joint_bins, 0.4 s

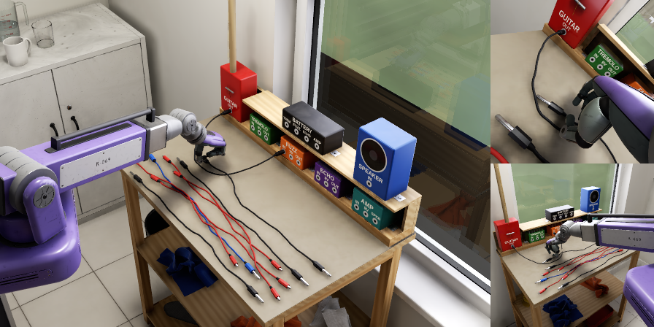R joints -35 77 54 -6 -41 13, 565 371 865, -2 3 -100, 90 44 0, 6, tips 18 30 104, 18 66 105, 6 36 87, -9 32 78, -19 32 70. Torso joints 683. Base. Camera 227 -1182 2053, 22 76 -61, 96 -28 0

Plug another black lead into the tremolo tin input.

129 127 131 143 131 102 17 128 128 128 128 128 128 128 128 128 128 128 128 128 128 128 128 128 128 128
